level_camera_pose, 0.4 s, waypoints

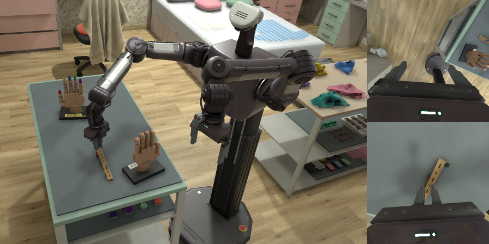R -292 1053 1203, 0 100 0, 59 0 81, 15. L 148 712 836, 0 100 0, -70 0 72, 110. Base. Camera 1978, 6 59 81, 99 -10 0
R427763551500600500559500581015 L537678459500600500430500572110 B500500500

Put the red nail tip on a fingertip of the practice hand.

R424768552501600500565500576015
